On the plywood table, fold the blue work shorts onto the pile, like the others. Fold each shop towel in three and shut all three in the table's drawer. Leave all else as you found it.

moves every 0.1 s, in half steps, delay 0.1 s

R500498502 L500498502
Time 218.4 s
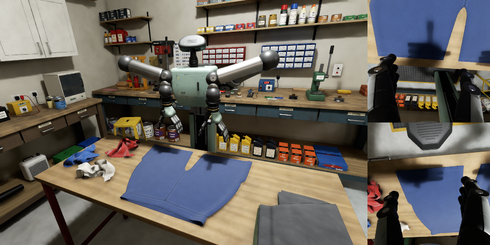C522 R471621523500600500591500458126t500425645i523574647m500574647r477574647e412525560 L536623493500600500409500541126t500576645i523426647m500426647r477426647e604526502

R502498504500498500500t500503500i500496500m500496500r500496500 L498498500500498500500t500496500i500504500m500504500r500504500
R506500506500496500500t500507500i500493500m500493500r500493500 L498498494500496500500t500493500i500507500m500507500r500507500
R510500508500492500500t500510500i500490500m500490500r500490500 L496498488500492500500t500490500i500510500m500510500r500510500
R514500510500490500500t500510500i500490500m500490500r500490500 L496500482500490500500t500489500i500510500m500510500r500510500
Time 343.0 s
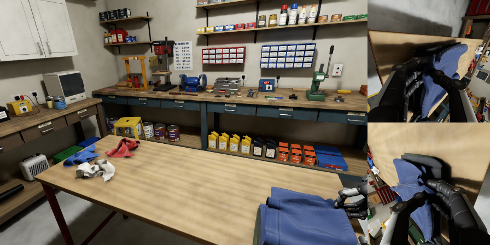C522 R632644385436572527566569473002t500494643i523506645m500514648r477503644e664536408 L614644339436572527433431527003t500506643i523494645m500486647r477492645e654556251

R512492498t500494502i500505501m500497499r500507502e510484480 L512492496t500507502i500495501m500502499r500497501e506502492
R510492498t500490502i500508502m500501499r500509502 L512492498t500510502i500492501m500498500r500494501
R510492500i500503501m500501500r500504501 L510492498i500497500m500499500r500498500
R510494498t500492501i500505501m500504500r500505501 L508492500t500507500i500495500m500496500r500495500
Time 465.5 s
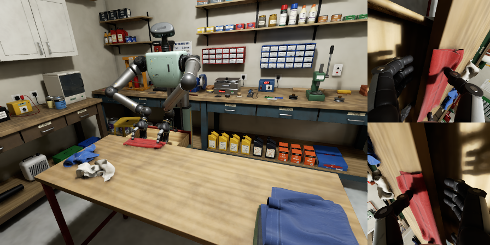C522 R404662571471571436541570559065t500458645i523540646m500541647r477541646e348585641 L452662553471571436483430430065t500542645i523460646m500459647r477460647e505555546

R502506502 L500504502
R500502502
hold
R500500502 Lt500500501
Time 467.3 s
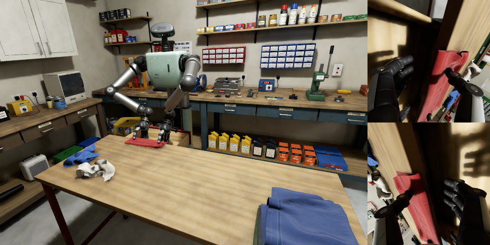C522 R407663575471571436542570558066t500457645i523540646m500541647r477541646e350582635 L453664556471571436483430430067t500543645i523459646m500459647r477460647e505558547

R506500518 L506500510t500497500
R508500518 L506500512
R510500518 L504500512
R506500514 L502500510
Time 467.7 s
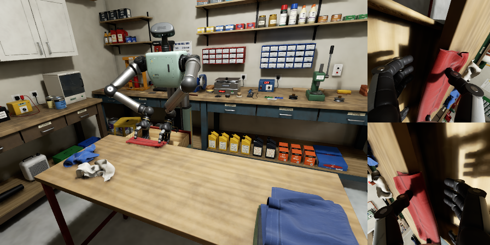C522 R408663578470571436541570558065t500457645i523540646m500541647r477541646e351579631 L454664558471571436483430430067t500544645i523459646m500459647r477460647e506559547

Lt500496500
hold
hold
R502502502494498504500 L500500500492500504500
R502504500488498506500 L500500496486500506500t500495500
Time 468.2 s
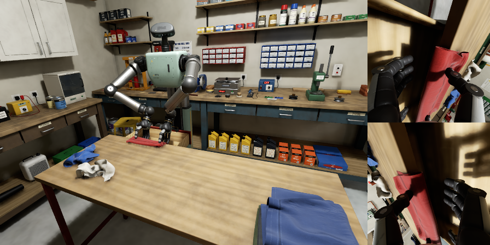C522 R408663579470571436542570558065t500457645i523540646m500541647r477541646e352579629 L455664558471571436483430430067t500544645i523459646m500459647r477460647e507560547

R502506498488500506500t500504500e537460437 L500500496486500506500
R500504500490500506500e519464462 L502502498488500504500t500497501
R496504500490500506500 L500502500490500504500
R496504502490500506500 L500504500488502504500t500499501
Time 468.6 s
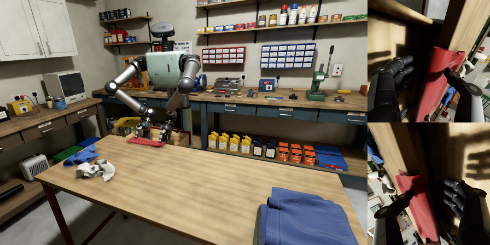C522 R408664579468563429537577551065t500458645i523540646m500541647r477541646e361569615 L455664557468563429486423438063t500540645i523459646m500459647r477460647e501562549

R498506500488500508500 L500506498486502504500t500499500
R496508498486500508500t500502500 L498506496482500506500t500500499
R498506498484498510500 L498506496482500506500e482536516
R498504498488498508500t500501500i500498500m500497500r500497500e518522500 L500504496484500506500t500498500i500503500m500503500r500502500
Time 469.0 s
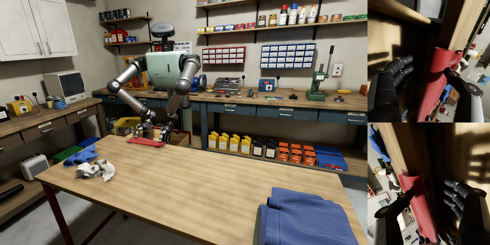C522 R407665578465553423532584543065t500458645i523540646m500541647r477541646e368568610 L454664556465554423489416447064t500541645i523459646m500459647r477460647e496565551

R498500498494500504500t500504500m500498500r500498500 L500498498t500496500i500502500m500502500
R498496498t500501500i500499500m500499500r500499500 L500494500t500499500i500501500m500501500r500501500e504506500
R498492498t500504500i500497500m500497500r500497500 L500492498t500497500i500503500m500503500r500503500
R498490498t500505500i500495500m500495500r500495500 L500492498t500495500i500505500m500505500r500505500
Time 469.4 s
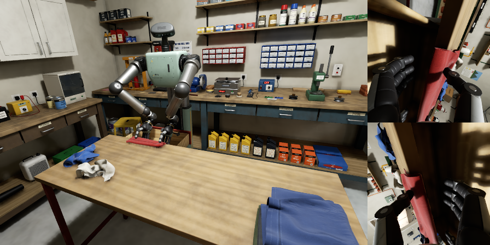C522 R407665577464547419529588539062t500459645i523539646m500539647r477539646e370571610 L454664556464547420491412453061t500540645i523461647m500461647r477461647e495569553

R498490498t500505500m500495500e490502506 L500492498
R498492498t500506500i500495500m500495500r500495500 L500492498t500495500i500505500m500505500r500505500
R498492500t500505500i500495500m500495500r500495500 L500490498t500495500i500505500m500505500r500505500
R500492498t500507500i500493500m500493500r500493500 L498490498t500495500i500507500m500507500r500507500
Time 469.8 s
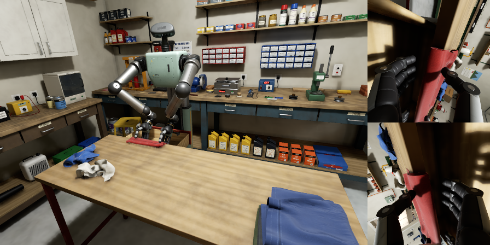C522 R406663577464547420529588539053t500464645i523534646m500534647r477534646e368571611 L454663555464547420491413452052t500535645i523466647m500466647r477465647e496569552

R500492498t500505500i500496500m500495500r500495500 L500492498t500495500i500505500m500505500r500505500
R498492498t500506500i500494500m500494500r500494500 L500492498t500493500i500506500m500506500r500506500
R498492498t500505500m500495500r500495500 L500492498t500495500i500505500m500505500r500505500
R498490500t500507500i500494500m500495500r500493500 L500490498t500493500i500507500m500507500r500507500
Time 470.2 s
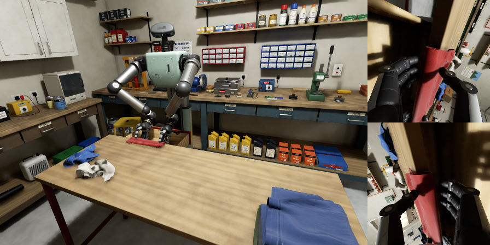C522 R406662576464547420529588539040t500470645i523529646m500528647r477528646e367570611 L454662554464547420491413452040t500530645i523472647m500472647r477472647e497567552

R498488502t500505500m500495500r500495500 L500488500
R500488502t500506500i500494500m500495500r500494500 L500488502t500493500i500505500m500505500r500506500
R502486502t500505500i500492500m500495500r500495500 L500486504i500505500m500505500r500505500
R504486504t500505500i500496500m500495500r500495500 L500486504t500495500i500505500m500505500r500505500
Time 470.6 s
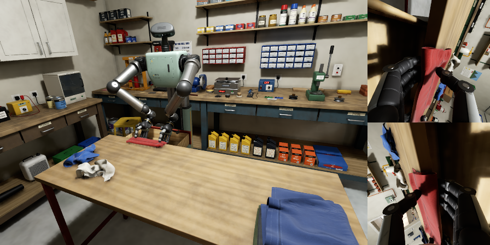C522 R406660576464548420529588539028t500476645i523522646m500522647r477521646e366568611 L454660554464548420491413452027t500523645i523479647m500479647r477479647e498566551

R504488504t500505500i500496500m500495500r500495500 L502488504t500495500i500505500m500505500r500505500
R502490504t500505500i500496500m500495500r500495500 L502488506t500495500i500505500m500505500r500505500
R500488504t500505500i500496500m500495500r500495500 L500488504t500495500i500505500m500505500r500505500
R500490502t500505500i500496500m500495500r500495500 L500490502t500495500i500505500m500505500r500505500
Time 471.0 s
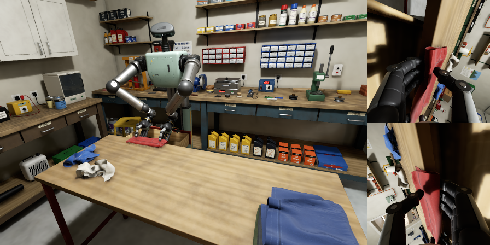C522 R406657576464547420529588539017t500481645i523517646m500516647r477515647e364568612 L454657554464548420491413452016t500518645i523484647m500484647r477484647e501566550

R500492502t500505500i500496500m500495500r500495500 L500492502t500495500i500505500m500506500r500505500
Rt500505500i500496500m500494500r500495500 Lt500494500i500505500m500506500r500506500
R502498502t500505500i500496500m500494500r500495500 Lt500494500i500506500m500507500r500506500
Rt500505500i500495500m500494500r500495500 Lt500494500i500506500m500507500r500506500
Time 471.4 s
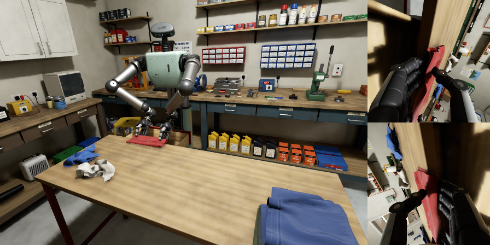C522 R406656576464547420529588539005t500487645i523512646m500510647r477510647e363567612 L454656554464548420491413452006t500513645i523490647m500489647r477490647e502565550

Rt500505500i500495500m500494500r500495500 Lt500494500i500506500m500508499r500506500
Rt500506500i500495500m500493499r500494500 Lt500495499i500506499m500509498r500507499
Rt500504499i500495500m500492498r500494499 Li500502499m500506497r500503498
Rt500502499i500495500m500496498 Lt500490495i500503498m500509496r500505497
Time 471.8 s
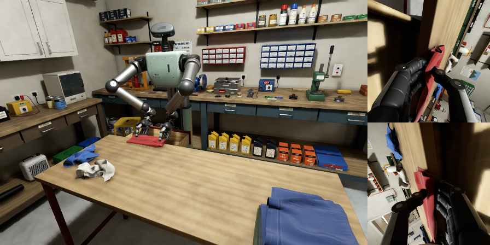C522 R406656576464547420529588539001t500489646i523507647m500508649r477505647e364567612 L454656554464547420491413452003t500511647i523496647m500491649r477495648e502565550

Ri500494500r500497499 Lt500486494i500505498m500511495r500506497
Rt500507497i500499499m500494497 Lt500485493i500505498r500507497
Rt500511496i500498498m500492497r500497498 Lt500486494
Rt500514494i500497497m500490496r500495497
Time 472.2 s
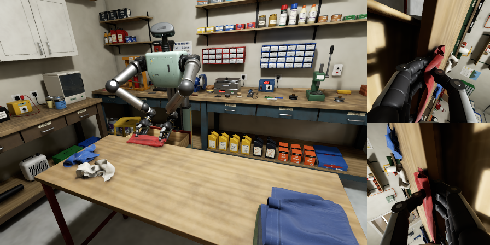C522 R406656576464547420529588539001t500488646i523503647m500507648r477502647e364568612 L454656554464547420491413452002t500510646i523499646m500491649r477497647e502565550

Rt500514494r500494497
hold
Rr500495498
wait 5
R500494504 L502494504498502500500
R502490506 L504490508498502498500
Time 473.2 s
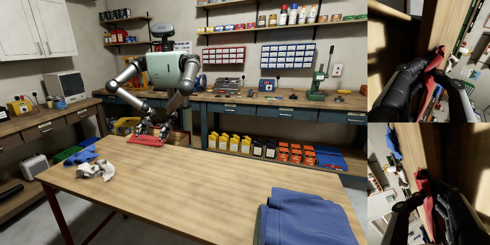C522 R406656576464547420529588539001t500489646i523502645m500508648r477502646e364568612 L454656554464547420491412453002t500510646i523499646m500491649r477497647e502565550

R504488512500500502500 L506490514498502496500
R506490516 L508492518
R506494524502500500500e490514514 L508494524500502498500
R502498530504500500500e488516516 L506496530502500498500
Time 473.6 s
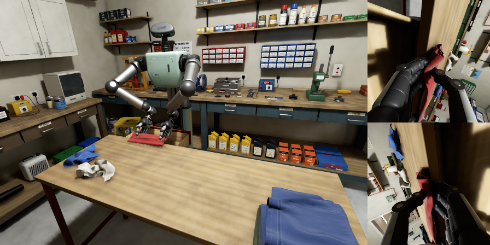C522 R407654579464548420528588539001t500489646i523502645m500508648r477501646e363568613 L455654557464547420488412453002t500510646i523499646m500491649r477497647e504566550

R501500536504500498500e488510514 L503498536504500498500
R499500538504500498500e488510514 L501498538504500498500
R497500540504500498500e486512518 L499500538504500498500
R497500540504500498500e486512518 L497500538504500500500
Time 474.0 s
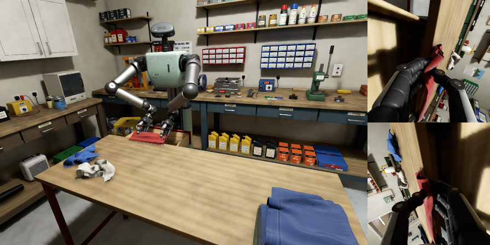C522 R407654586464551422529586542001t500489646i523502645m500508648r477502646e360571617 L455654565464550421486414451002t500510646i523499646m500491649r477497647e508571551

R497500538504500498500e488508516 L497500538504500500500
R497502536504500498500e488510518 L499502538504500498500
R497506538504500498500e488516522 L501506538506500498500
R499510540506500498500 L499510538506500498500
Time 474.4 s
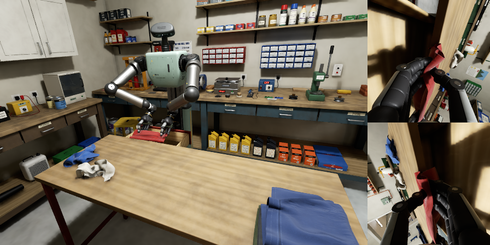C522 R406655594465554423530584545001t500489646i523502645m500508648r477502646e357574621 L454655573465554423485416448002t500510646i523499646m500491649r477497647e510577554

R499512538506500498500e492516518 L499514536506500498500
R497516534506500498500e494518518 L499516532506500498500
R496518522506500498500e496510512 L496518522506500498500
R494522510508500496500e498500502 L496520512506500496500
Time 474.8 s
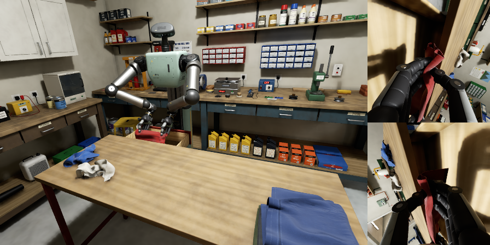C522 R406658602466558426532581549001t500489646i523502645m500508648r477502646e355578625 L454658580466558426484419444002t500510646i523499646m500491649r477497647e510582557

R492526500508500496500e498490496 L494524500508500496500
R490528494510502496500e500486488 L492528492510502496500
R492530490512500496500e502480484 L490532488512502496500
R492532488510500494500e508482480 L490534488512500496500
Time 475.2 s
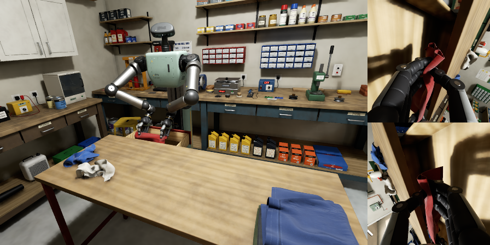C522 R404664601468564430534577554001t500489646i523502645m500508649r477502646e356577625 L452664580468563430481423439002t500510646i523499646m500490649r477496647e509583558

R494534492510500494500e514484478 L494534490510500496500m500513495
R498532496510500496500 L498532496510500496500
R500532500510500496500 L500532500510500496500
R500534504508500496500 L502534502508500496500
